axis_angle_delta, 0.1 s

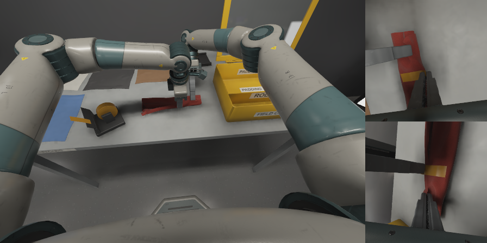R 621 -106 884, -64 0 -77, 77 -1 -64, 2. L 582 -38 885, 14 0 -99, -99 0 -14, 4. Base. Head -6 54. Camera 129 -7 1385, 58 -6 -82, -10 -100 0

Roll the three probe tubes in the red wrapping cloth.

right position: 0.0 0.0 0.0; rotation: -0.96 0.24 -0.10 0.1; gripper: 0.0
left position: 1.9 0.0 0.9; rotation: 0.03 -1.00 0.00 4.0; gripper: 0.4
base: 0.0 0.0 0.0
